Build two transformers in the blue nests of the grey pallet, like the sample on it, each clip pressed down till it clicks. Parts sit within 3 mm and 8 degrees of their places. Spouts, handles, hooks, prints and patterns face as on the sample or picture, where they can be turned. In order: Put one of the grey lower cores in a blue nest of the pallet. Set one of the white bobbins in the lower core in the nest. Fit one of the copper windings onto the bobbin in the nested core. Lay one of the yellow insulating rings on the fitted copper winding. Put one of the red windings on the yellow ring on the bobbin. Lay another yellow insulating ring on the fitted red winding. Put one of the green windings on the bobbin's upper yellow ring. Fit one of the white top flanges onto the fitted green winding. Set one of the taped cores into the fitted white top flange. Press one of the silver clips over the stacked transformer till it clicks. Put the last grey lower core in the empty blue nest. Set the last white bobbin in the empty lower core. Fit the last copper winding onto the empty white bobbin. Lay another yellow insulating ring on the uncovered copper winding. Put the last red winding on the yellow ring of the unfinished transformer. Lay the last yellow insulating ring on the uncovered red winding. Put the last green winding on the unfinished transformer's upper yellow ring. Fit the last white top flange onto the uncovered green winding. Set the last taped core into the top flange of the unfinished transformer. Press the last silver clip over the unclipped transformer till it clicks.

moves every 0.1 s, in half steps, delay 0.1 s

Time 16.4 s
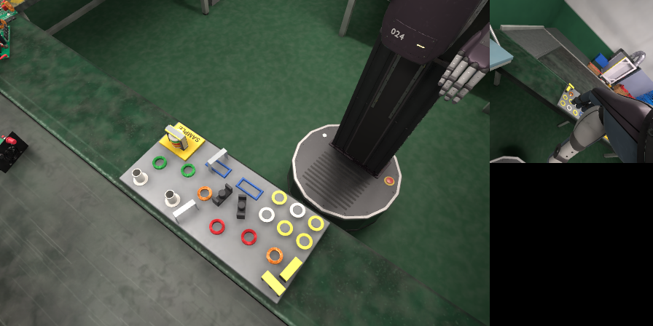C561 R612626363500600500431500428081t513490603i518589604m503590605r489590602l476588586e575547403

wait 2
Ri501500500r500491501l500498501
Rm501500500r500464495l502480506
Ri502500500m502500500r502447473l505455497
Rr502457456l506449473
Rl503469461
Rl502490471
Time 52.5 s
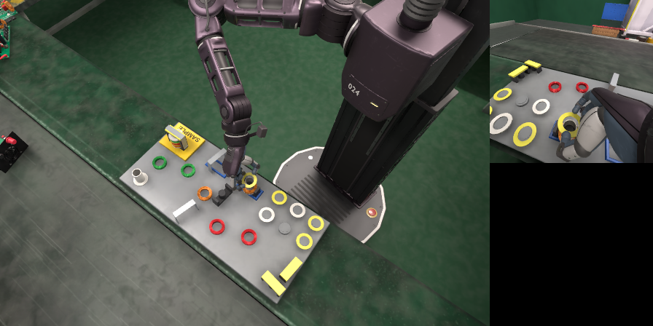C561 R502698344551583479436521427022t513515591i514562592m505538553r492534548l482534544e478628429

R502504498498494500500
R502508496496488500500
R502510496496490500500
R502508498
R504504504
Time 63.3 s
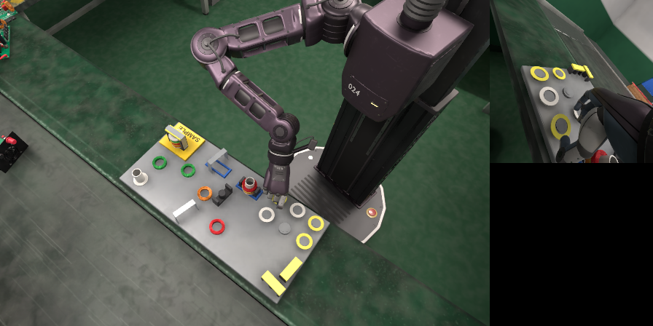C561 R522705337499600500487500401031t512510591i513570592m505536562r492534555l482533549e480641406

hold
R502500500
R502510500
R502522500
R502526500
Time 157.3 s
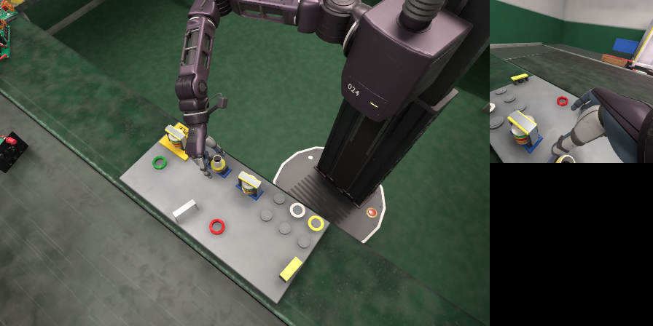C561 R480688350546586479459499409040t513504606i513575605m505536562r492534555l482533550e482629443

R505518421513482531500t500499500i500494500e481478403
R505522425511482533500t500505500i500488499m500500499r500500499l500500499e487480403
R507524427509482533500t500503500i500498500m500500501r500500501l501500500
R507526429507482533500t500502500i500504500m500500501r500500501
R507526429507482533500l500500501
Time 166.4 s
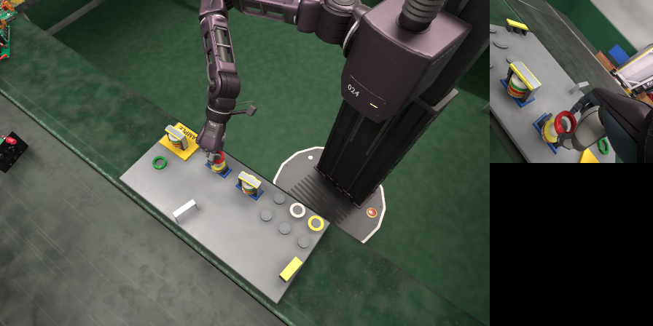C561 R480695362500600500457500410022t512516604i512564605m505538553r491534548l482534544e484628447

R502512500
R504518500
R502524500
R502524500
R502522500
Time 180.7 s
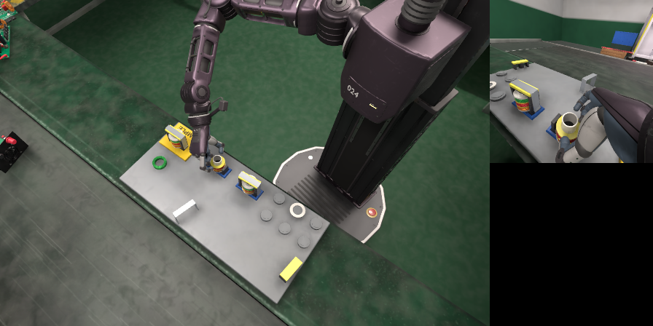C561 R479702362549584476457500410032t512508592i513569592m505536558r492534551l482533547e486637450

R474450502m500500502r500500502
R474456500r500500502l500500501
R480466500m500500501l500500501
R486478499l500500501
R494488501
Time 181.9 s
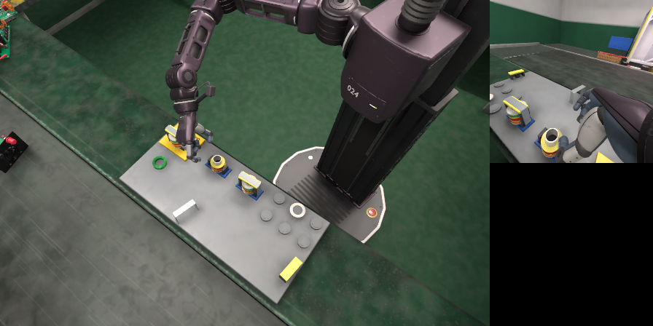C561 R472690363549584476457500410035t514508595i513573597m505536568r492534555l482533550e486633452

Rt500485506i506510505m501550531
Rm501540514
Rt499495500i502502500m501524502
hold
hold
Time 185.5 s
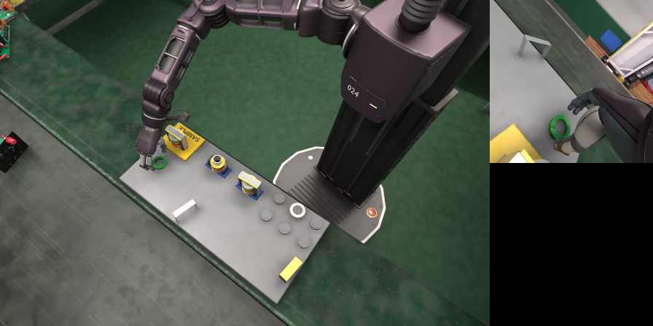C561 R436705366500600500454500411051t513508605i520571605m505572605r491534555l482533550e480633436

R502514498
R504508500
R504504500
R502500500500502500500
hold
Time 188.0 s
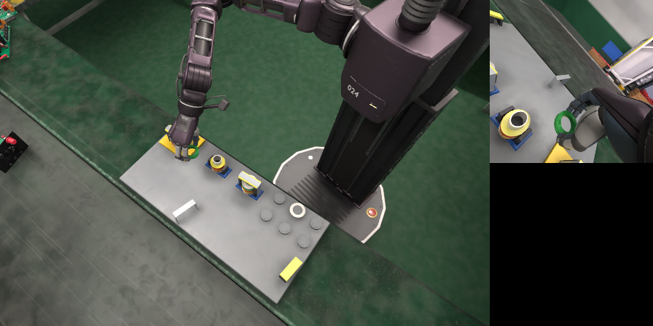C561 R465690363500600500455500410035t513515604i520563605m505562605r492534549l482534544e484626448

R568518494
R540526496
R518526498
R504516500500498500500
hold
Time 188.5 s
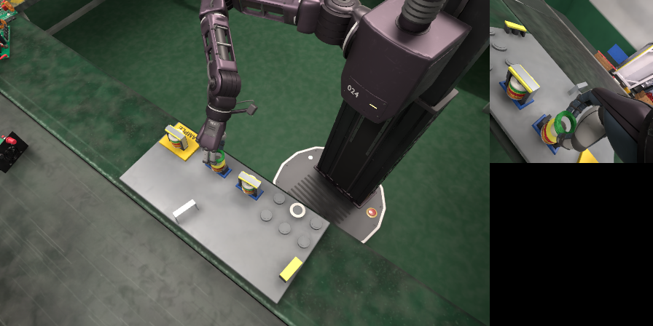C561 R480694362500600500456500410035t513515604i520563605m505562605r492535547l482535543e484629447

hold
hold
R500504500502500500500
R500510500504500500500
R500512500
R502512498
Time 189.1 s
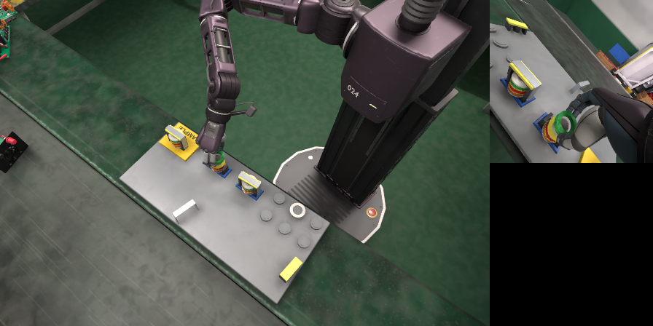C561 R479696362500600501457501410035t513515604i520563605m505562605r492535547l482535543e483629447

R502512498
R502512500
R500512500
R500512500
R502510498
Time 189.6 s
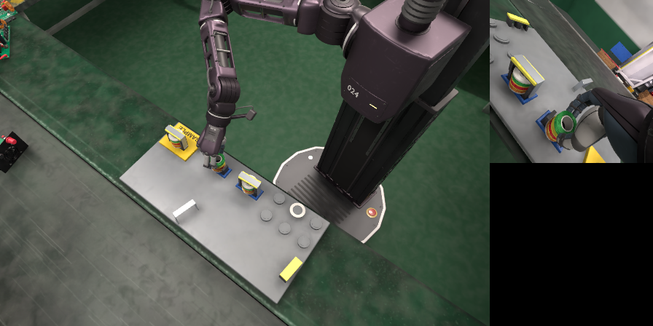C561 R479699362501600502457502410035t513515604i520563605m505562605r492535547l482535543e483631446

R502506498
hold
hold
hold
R502500500t500509499i500495500m500496499r500501500
R502502500t501500500i500499500m500499500r500500499
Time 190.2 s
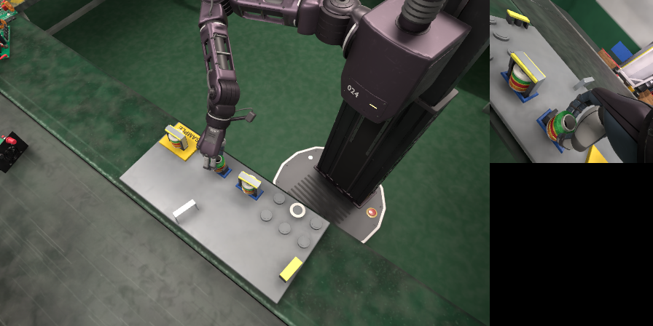C561 R479701362500600502457502410035t513515604i520563605m505562605r492535547l482535543e483632445

Rt500498500i500502500m500502500r500499500
R502498500t500496500i500504500m500504500r500499500
R504484498t500495500i500507500m500507500r500500501l500500501
R510468495i500505500r500499503l500499503
R521456488t500497500r500499506
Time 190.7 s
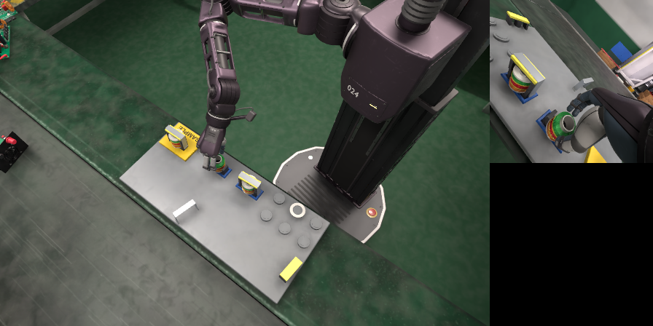C561 R480699362501600502457502410046t513510604i520569605m505568605r492535548l481535544e483631445

R530454481l501499504
R530462481l501499503
R525474486r500500502l501499503
R513486491
Rr500500502
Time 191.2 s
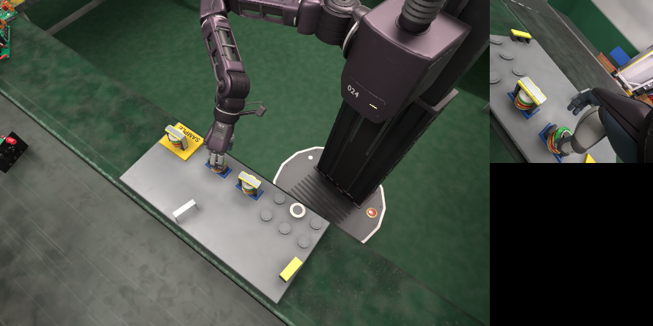C561 R486690358500600502457502410050t513508604i520570605m505570605r492533554l482533549e482628443

Rl500500501
R502500500
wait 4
R502500498
hold
hold
R502500500
Ri500501500m500499500
Rt499496501i498506501m499491498
Rt500489500i496512500m499474483
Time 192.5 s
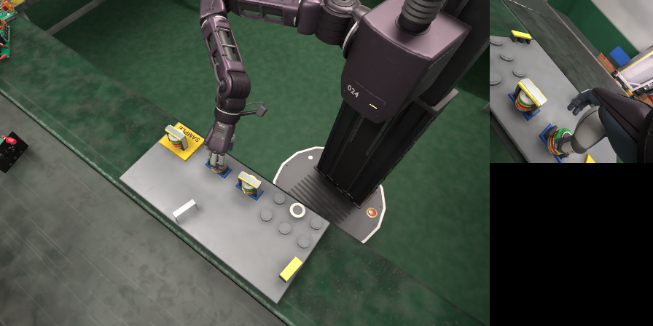C561 R486690358500600502457502410050t513508605i520571605m505569605r492533556l482532550e482628443

Rt500484499i495515499m500469467
Rt500486498i495512498m501479463
Rm501492478
Rm500498492
Rm500500496
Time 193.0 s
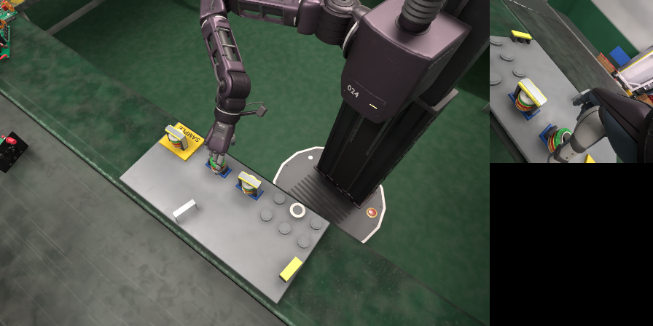C561 R486690358500600502457502410060t512490603i513589604m505537566r492533556l482532550e482628443

hold
R506494497t500508500i499492500e498492496
R511484493t501514496i500489496
R527482483498498496500t500516489i500488492
R547492469495494488500t500512489i500490490
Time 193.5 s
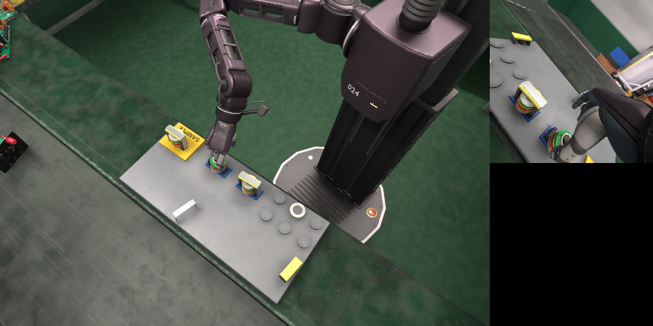C561 R487688357501600501457502410044t513501602i513578602m505537563r492533556l482532550e482627442

R566506460492488481500t500503500i500495499m500500499r500500499
R580518450490484475500t500499499i500498496m500499500r500501500
R585524446487482469500t500502498i500499500e489522449
R587526445489482467500t500508496i501494498m500500498r500500498l500501498e491524443
R587526445489482467500t500500497i500499496m500501500r500499500l500501500e493530442
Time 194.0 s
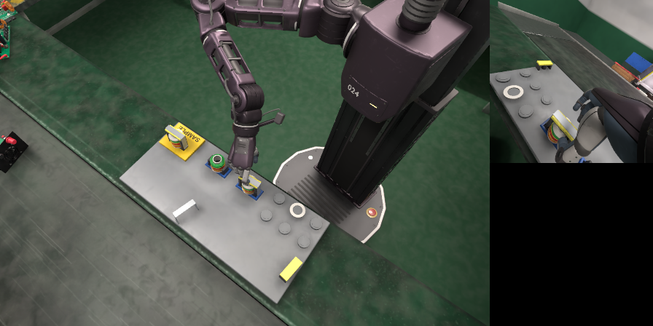C561 R506691345521598494469502405032t513509594i513570595m505536562r492534555l482533550e479630432

R589526443491482467500t500499500i500501499
R585530446491482469500t500502499i500497498m500500499r500500499l500500499
R583530446493482469500t500499499i500501500m500500501r500501500l500499501
R572532453494486474500t500503499i500497499m500500499r500501500l500499500
R561532462496492482500t500506499i500494498m500500497r500501498l500500498
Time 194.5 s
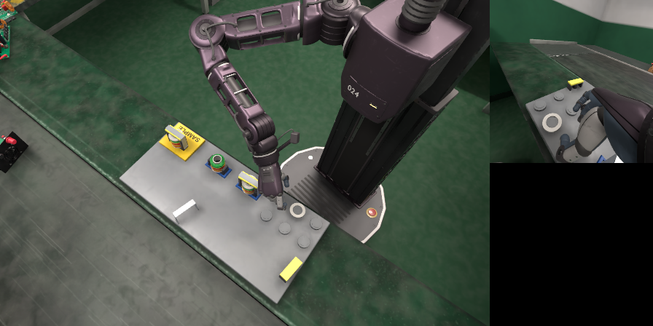C561 R528698331549587494485501401029t513511592i513568593m505537562r492534554l482533550e478639415

R540530476t500498499i500502498m500500501r500500501l501500500
R521526490l500500501
R508518497500500500500
R502508500l500500501
hold
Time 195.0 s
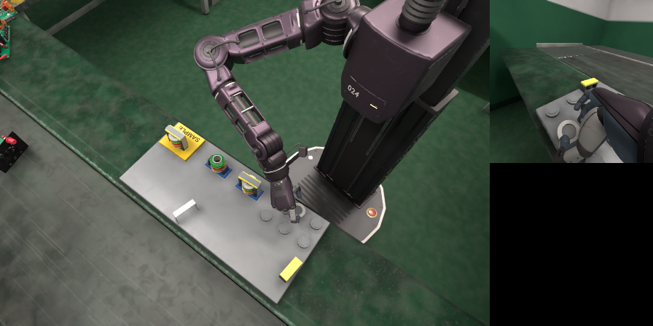C561 R536705327554584494487501401031t513510591i513569591m505537563r492534555l482533550e481648407

hold
hold
R502512502498500500500
R502524502
R502526502
R502522502
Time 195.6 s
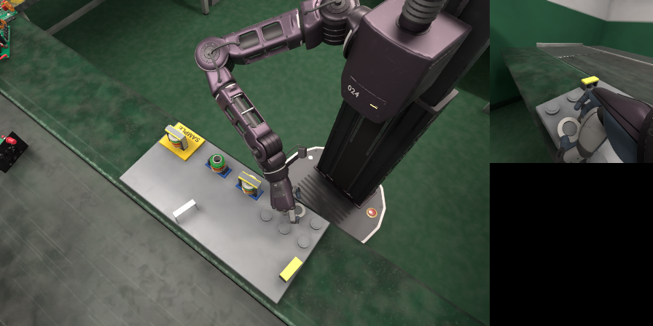C561 R535707327554584493487500401032t513509591i513570591m505537563r492534556l482533550e481650408

R502516500
R502510500
hold
hold
hold
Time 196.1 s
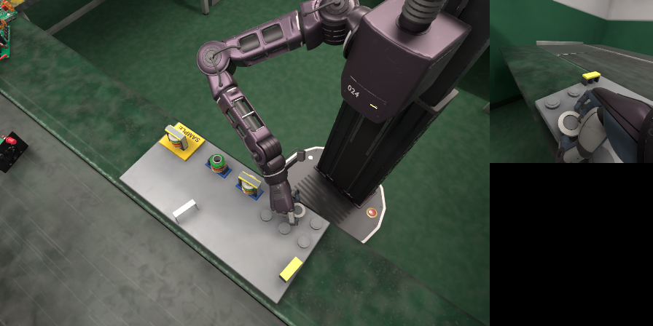C561 R536711327554584493487500401032t513509591i513570591m505537563r492534556l482533550e482653408

Rt500505500i500495501
hold
Ri500495500
Rt501504500i501495500
Ri501495500
Ri501495500
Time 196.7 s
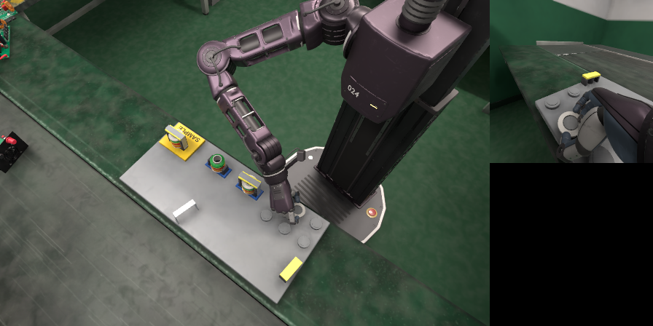C561 R536711327554584493487500401023t513515591i514563592m505537563r492534556l482533550e482652408

Rt499499499i500499499
Rt499502499i500497499m500500498r500500498l500500499
Rt500503499m500500497l501500498
Rt500505499i500495499r500500497
Rt500503499i500496499m500500497l501500498
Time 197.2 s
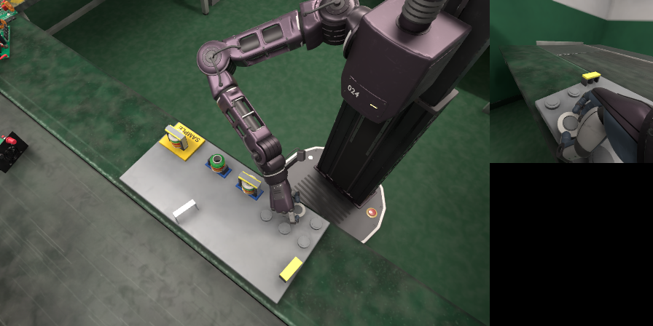C561 R535711327554584493487500401022t513515591i514562591m505537560r492534554l482533549e482652408

Rr500500498l500500498
Rm500500497r500500498
R502498498
R502490498
R502478500r500501499l500501499e496484500
R502468500e492476503
R498454502500504500500e490468505
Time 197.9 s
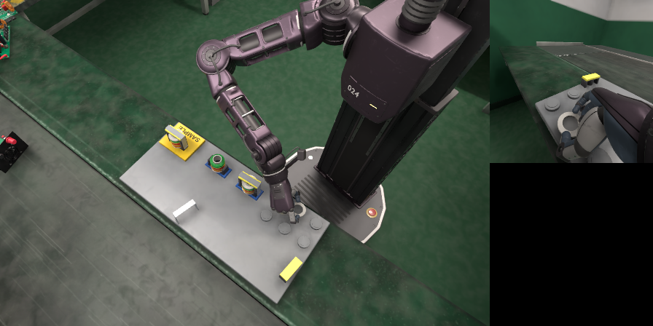C561 R536709327554584493487500401022t513515591i514562592m505537557r492534551l482533546e481651408

R492436505502508500500e487460513
R471430517506512499500
R445440535510514499500
R422456548510516497500t500504499i501495498m500500499r499501499l500501499
R411476555510518497500i501494498m500500498r499501498
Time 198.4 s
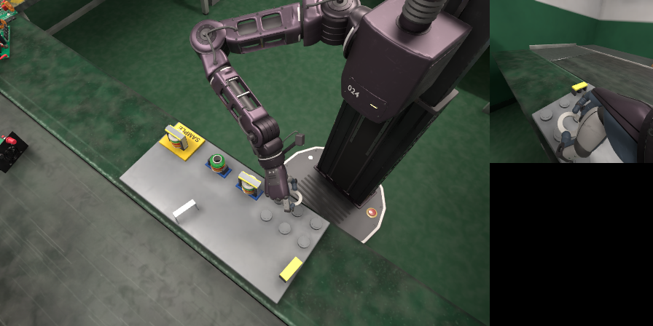C561 R529694331553584492479504402022t513515591i514562592m505537557r492535550l482534546e478639414

R405492557510518497500t500505499l500501498
R405500557512518497500t500504499m500500498r500501498
R405502557512520497500t500502499i500496499r500500499
R405504557512520499500m500500501e514484565
R407504555510518499500r500499501l500499501e515488555
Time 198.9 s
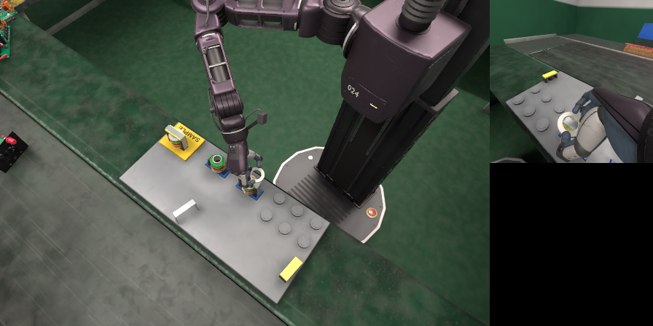C561 R504691346555583490463513408022t513515591i514562592m505537554r491536548l482535544e480630435

R411506553510516497500
R420512548508514497500r500500501
R437518538t500503499i501496499r500500501
R458518524
R479520512
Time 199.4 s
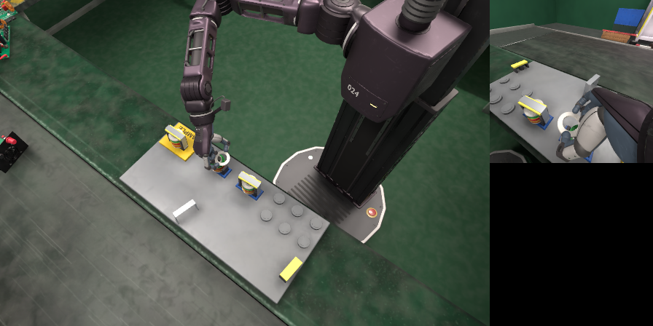C561 R483694359555583489452520415022t514515591i514562592m505537555r491535549l482534545e483630446

R494516505t500502499
R502510500m500500501
R502502500502502500500
hold
hold
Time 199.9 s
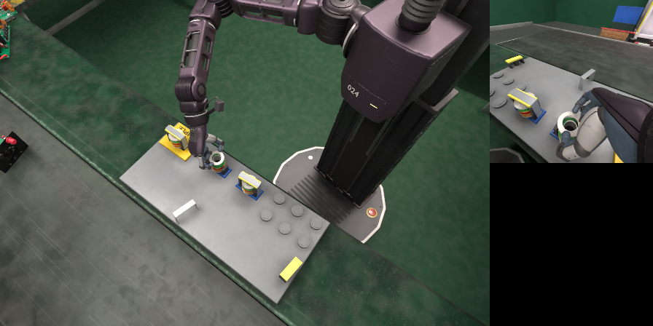C561 R480697361555583489452520415022t514515591i514562592m505537556r492535550l482534545e483632446

hold
R502506498498492500500
R500510498498486500500
R502510498500488500500
R502506498
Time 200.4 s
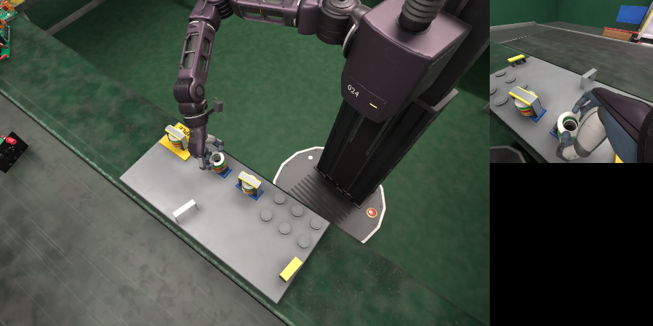C561 R480698361556583491456520413022t514515591i514562592m505537556r492535550l482534545e483633445

R504504502
R505502506
R505500506
R504500504498500500500
R504502502492500503500
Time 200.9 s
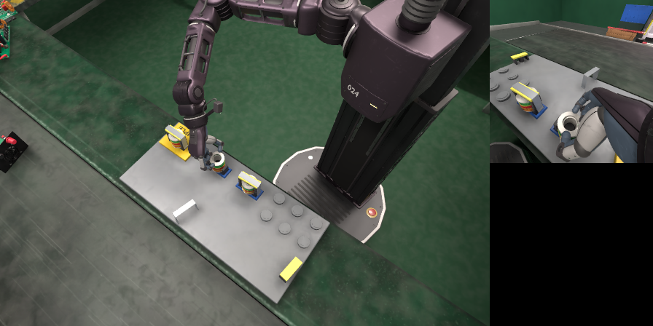C561 R480699362556583492458520412022t514515591i514562592m505537556r492535550l482534545e483633445

R504506502485500507500
R504506500475500512500
R502506500471500515500
R502504500481500510500
hold
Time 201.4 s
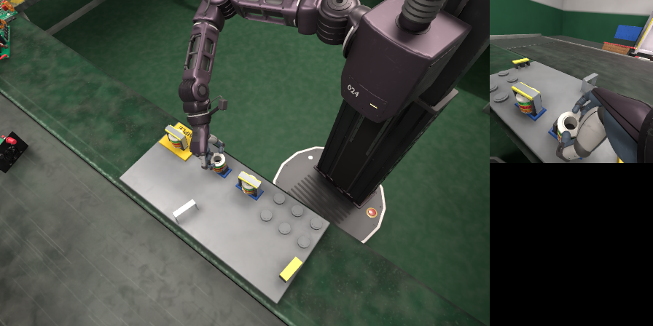C561 R480701362549584479457503410022t514515591i514562592m505537556r492535550l482534545e485636450

hold
Ri500497499
R502502500t500501500i500499500
Rt500499500i500501500
R502498500t499496500i500503500
